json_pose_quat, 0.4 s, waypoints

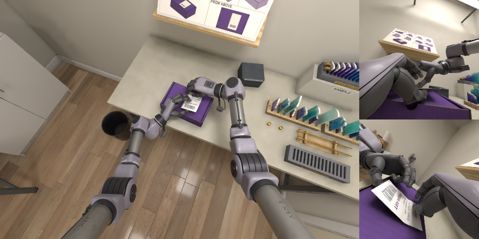R 640 -60 941, 22 46 -86, 37 78 51, 13, tips 16 33 124, 22 61 125, 5 60 125, -12 61 122, -31 62 109. L 571 -41 954, 30 -93 -22, -66 -4 -75, 34, tips 14 -20 123, 22 -67 125, 5 -71 125, -11 -40 66, -27 -38 59. Base. Head 0 69. Camera 217 0 1662, 36 0 -93, 0 -100 0
{"right": {"position": [0.640, -0.060, 0.941], "rotation": [0.057, 0.211, 0.941, 0.257], "gripper": 0.013, "thumb": [0.016, 0.033, 0.124], "index": [0.022, 0.061, 0.125], "middle": [0.005, 0.060, 0.125], "ring": [-0.012, 0.061, 0.122], "little": [-0.031, 0.062, 0.109]}, "left": {"position": [0.571, -0.041, 0.954], "rotation": [0.119, 0.379, -0.684, 0.612], "gripper": 0.034, "thumb": [0.014, -0.020, 0.123], "index": [0.022, -0.067, 0.125], "middle": [0.005, -0.071, 0.125], "ring": [-0.011, -0.040, 0.066], "little": [-0.027, -0.038, 0.059]}, "base": [0.000, 0.000, 0.000], "head": [-0.001, 1.201]}

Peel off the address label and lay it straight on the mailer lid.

{"right": {"position": [0.636, -0.064, 0.929], "rotation": [0.056, 0.211, 0.942, 0.253], "gripper": 0.040, "thumb": [0.009, 0.005, 0.125], "middle": [0.005, 0.061, 0.125]}, "left": {"position": [0.568, -0.041, 0.954], "rotation": [0.124, 0.375, -0.685, 0.612], "gripper": 0.027, "thumb": [0.018, -0.025, 0.125], "middle": [0.005, -0.067, 0.125], "ring": [-0.011, -0.041, 0.066]}}
